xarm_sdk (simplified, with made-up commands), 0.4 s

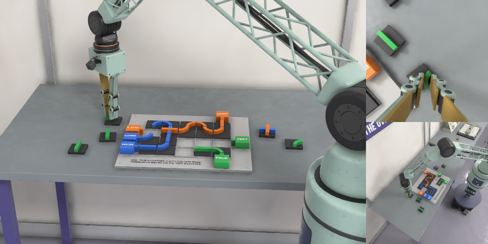R 760 -646 37, 0 0 -100, 69 -72 0, 17. Base. Camera 355 1166 926, 7 -89 -45, -100 -8 0
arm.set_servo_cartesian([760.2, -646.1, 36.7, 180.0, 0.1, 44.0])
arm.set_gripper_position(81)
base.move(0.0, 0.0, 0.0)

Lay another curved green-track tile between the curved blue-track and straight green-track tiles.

arm.set_servo_cartesian([759.2, -645.5, 61.7, 180.0, 0.2, 43.7])
arm.set_gripper_position(0)
